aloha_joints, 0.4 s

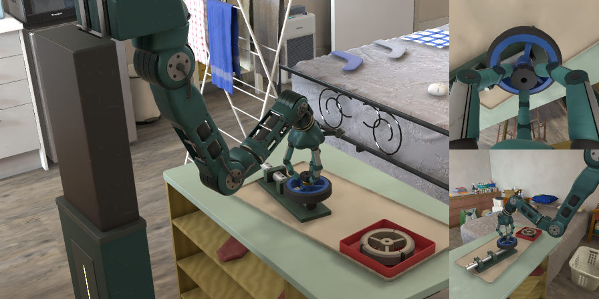R joints -5 17 106 11 -84 165, 517 56 124, 0 0 -100, -93 -37 0, 39, tips 0 -28 152, 24 14 152, -24 14 152. Torso joints 706. Base. Camera -615 -1295 998, 49 77 -41, 82 -57 -7
[-0.080, 0.292, 1.844, 0.192, -1.460, 2.886, 0.26, 0.000, -0.028, 0.152, 0.024, 0.014, 0.152, -0.024, 0.014, 0.152, 0.706, 0.000, 0.000, 0.000]

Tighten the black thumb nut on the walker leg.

[0.010, 0.370, 1.721, 0.588, -1.674, 2.288, 0.31, 0.000, -0.031, 0.152, 0.027, 0.016, 0.152, -0.027, 0.016, 0.152, 0.706, 0.000, 0.000, 0.000]
